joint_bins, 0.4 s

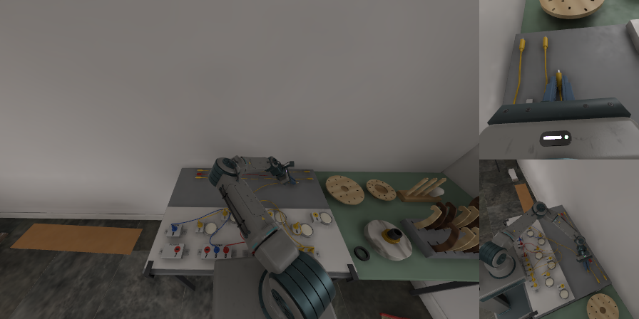R joints -32 84 -60 92 28 32 79, 586 -227 15, -5 -74 -67, -100 7 0, 11. Torso joints 568. Base. Camera 5 144 784, 72 -5 -69, -7 -100 0

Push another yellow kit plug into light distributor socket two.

127 118 127 134 125 128 121 0 128 128 128 128
